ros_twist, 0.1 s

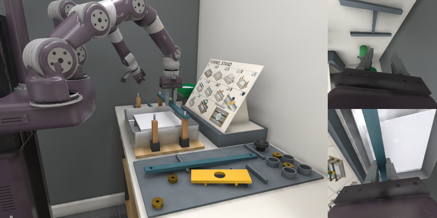R 476 97 146, 0 5 -100, -100 -1 0, 23. L 425 490 146, 45 36 -82, -16 93 33, 50. Base. Camera 192 -804 406, 26 92 -30, 96 -27 -1

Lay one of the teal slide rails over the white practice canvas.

right_twist: {linear: {x: 0.000, y: 0.004, z: -0.002}, angular: {x: 0.00, y: 0.00, z: 0.00}}
right_gripper: {position: 0.046}
left_twist: {linear: {x: 0.000, y: 0.000, z: 0.000}, angular: {x: 0.00, y: 0.00, z: 0.00}}
left_gripper: {position: 0.050}
cmd_vel: {linear: {x: 0.000, y: 0.000}, angular: {z: 0.00}}
